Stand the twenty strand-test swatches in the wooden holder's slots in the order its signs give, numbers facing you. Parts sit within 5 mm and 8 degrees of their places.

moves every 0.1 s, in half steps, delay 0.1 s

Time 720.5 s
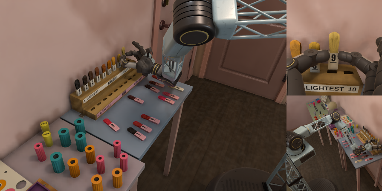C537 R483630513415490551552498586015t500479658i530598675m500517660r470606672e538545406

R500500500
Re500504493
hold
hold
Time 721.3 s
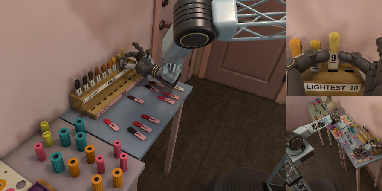C537 R482632512416489553553499585015t500479658i530598675m500517660r470606672e538547405

R501516502
R500516500
R500514500
R500510500
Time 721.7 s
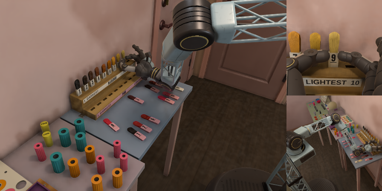C537 R483635512416489553554499584015t500479658i530598675m500517660r470606672e539550406

hold
R500502500
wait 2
R502502499500498500500t500503499m500496498r500501499
R503502501t500499500m500499500r500501500
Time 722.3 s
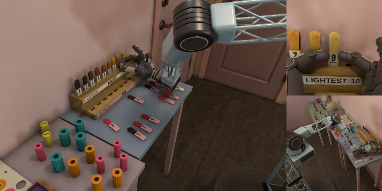C537 R483636512416489553553499585015t500479658i530598675m500517661r470605672e539550406

Rm500501500r500501500
hold
Rt500498500i500502499m500502500r500502499
Rt500496500i500514492m500505500r500508494
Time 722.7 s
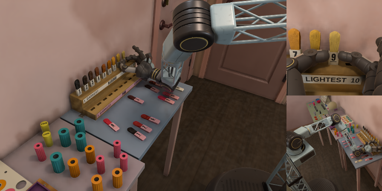C537 R483636512416489553553499585017t500478658i530598675m500518661r470606672e539550407

Rt500498500i500516490r500507495
Ri500516490r500512491
Ri500513490r500511491e500488519
Ri500511491r500510492e501472542
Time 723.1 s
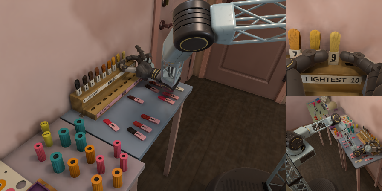C537 R483636512416489553553499585023t500476658i530618663m500522661r470618663e539550408

Ri500505496r500507494e501464554
Ri500506494e503466557
R500500500i500505496e506466553
Ri500503497e509466558
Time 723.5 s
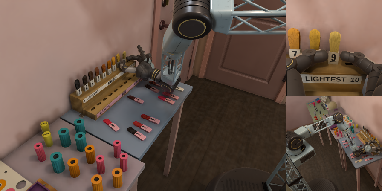C537 R483636512416489553554499584023t500476658i530623659m500522661r470624658e540542419

Re511470557
Ri500501499e511478555
Re513478553
R501500502e516478559
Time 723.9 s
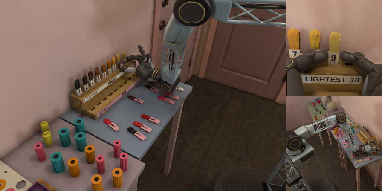C537 R483636512416489553554499584023t500476658i530624657m500522661r470624658e542536431

Re518478557
Re519480555
Re519484555
hold
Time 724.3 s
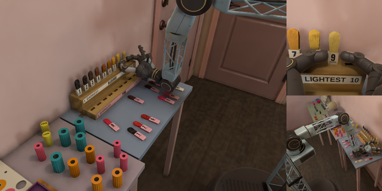C537 R483636512416489553554499584023t500476658i530625657m500522661r470624658e546532443

hold
R501502497
hold
R504500500
